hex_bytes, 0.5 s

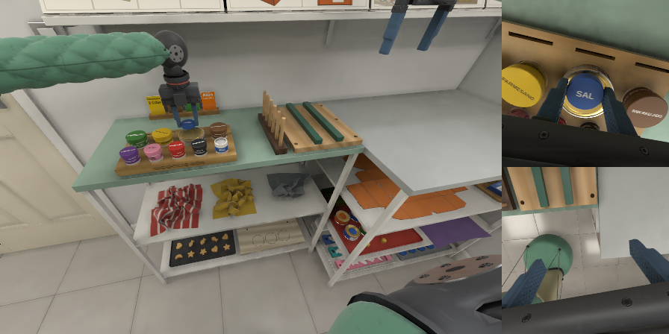R 357 89 516, 0 100 0, 94 0 34, 110. L -211 317 577, 0 100 1, 98 0 20, 45. Base. Camera 398, 0 67 74, 100 0 0

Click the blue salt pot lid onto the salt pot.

7FB8027FF8008008000003F9BE87A4800800800ACF800800800
